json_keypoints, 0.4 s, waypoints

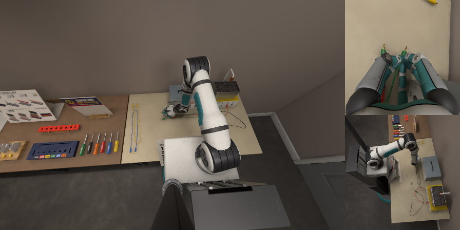R 512 219 848, 25 62 -74, 80 -57 -20, 6, tips 0 -11 146, 11 -4 146, 6 8 146, -6 11 146, -12 -6 146. Base. Camera 6 183 1792, 45 -3 -89, -7 -100 0
{"arm": {"points": [482.2, 144.4, 937.2, 501.7, 226.1, 850.5, 522.6, 211.3, 845.2], "thumb": [0.0, -10.8, 145.9], "index": [10.7, -3.8, 145.8], "middle": [6.1, 7.9, 145.6], "ring": [-6.3, 10.7, 146.3], "little": [-11.6, -5.8, 146.3]}, "base": [0.0, 0.0, 0.000]}

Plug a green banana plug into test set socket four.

{"arm": {"points": [475.8, 145.7, 944.3, 503.6, 223.7, 856.9, 518.7, 211.2, 852.8], "thumb": [0.0, -5.8, 143.9], "index": [4.9, -1.9, 142.9], "middle": [2.1, 3.0, 142.7], "ring": [-2.3, 3.3, 142.5], "little": [-4.7, -1.9, 142.5]}, "base": [0.1, 0.0, 0.000]}
